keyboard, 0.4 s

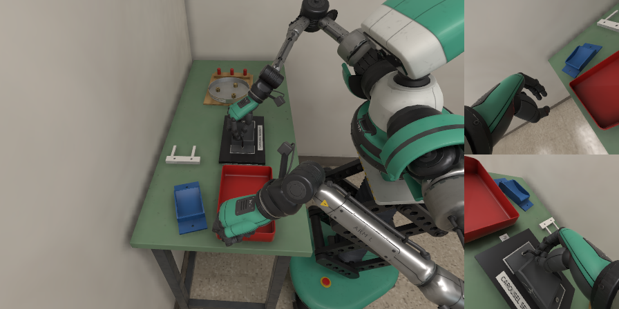R 14 622 722, -5 100 -3, -93 -6 -35, 0, tips 16 38 124, 25 54 125, 6 53 125, -10 43 56, -22 41 51. L 4 526 292, 0 100 -1, 100 0 -8, 21, tips 15 -29 124, 24 -65 125, 6 -64 125, -10 -40 66, -22 -39 60. Base. Camera 695, -1 71 71, 100 2 0

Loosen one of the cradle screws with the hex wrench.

R> a12 r1 s9 q28 L> x1
